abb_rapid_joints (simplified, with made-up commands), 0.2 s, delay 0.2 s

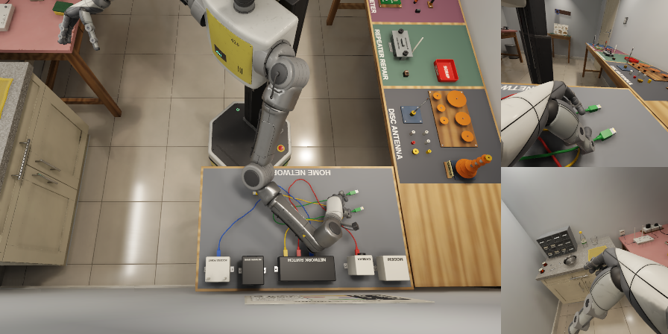R joints -35 109 60 135 -112 70 -40, 492 -337 435, 65 42 -63, 48 -87 -8, 104, tips 9 -10 133, 25 112 135, 7 113 135, -11 113 131. L joints 39 16 102 76 -93 -100 156, 124 677 38, -54 39 -74, 58 82 1, 15, tips 16 -29 122, 18 -73 123, 6 -47 80, -11 -44 71. Torso joints 732. Base. Camera 614 568 1277, -25 -22 -94, -71 71 2
T_ROB_R: MoveAbsJ [-35.4,108.6,60.1,134.6,-112.5,70.0,-40.3], v10, fine, tool0;
T_ROB_R: g_MoveTo 103.7;
T_ROB_R: Set_thumb [8.8,-9.9,133.1];
T_ROB_R: Set_index [24.9,112.2,134.9];
T_ROB_R: Set_middle [6.5,112.7,135.3];
T_ROB_R: Set_ring [-11.4,113.1,131.3];
T_ROB_L: MoveAbsJ [39.3,16.0,101.9,76.1,-92.6,-99.7,156.3], v10, fine, tool0;
T_ROB_L: g_MoveTo 15.1;
T_ROB_L: Set_thumb [16.0,-28.6,122.3];
T_ROB_L: Set_index [17.6,-72.7,123.4];
T_ROB_L: Set_middle [6.5,-47.1,80.1];
T_ROB_L: Set_ring [-11.1,-43.5,71.2];
Set_torso [732.3];
Set_base [0.0,0.0,0.0];

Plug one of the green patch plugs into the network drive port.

T_ROB_R: MoveAbsJ [-35.4,108.7,60.1,134.6,-112.5,70.1,-40.2], v10, fine, tool0;
T_ROB_L: MoveAbsJ [38.9,16.6,102.1,75.2,-92.5,-99.8,156.8], v20, fine, tool0;
T_ROB_L: g_MoveTo 14.7;
T_ROB_L: Set_thumb [15.9,-28.6,122.3];
T_ROB_L: Set_index [17.4,-72.5,123.3];
T_ROB_L: Set_middle [6.4,-47.2,80.2];
T_ROB_L: Set_ring [-11.0,-43.5,70.9];
Set_base [-0.1,0.0,0.0];
